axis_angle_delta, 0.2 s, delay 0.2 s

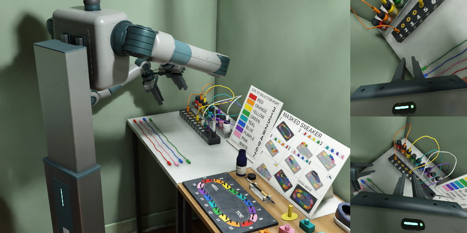R 627 20 1063, 56 -4 -82, 11 -99 13, 21. L 648 201 934, 43 -8 -90, -80 -50 -34, 21. Base. Camera -1036 -1378 1813, 69 61 -39, 66 -75 -1

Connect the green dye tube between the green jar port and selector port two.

right position: -9.0 -8.4 -5.2; rotation: -0.43 0.83 0.37 25.0
left position: -1.6 0.6 -0.9; rotation: 0.80 0.23 -0.55 18.9
base: 0.0 0.0 0.0
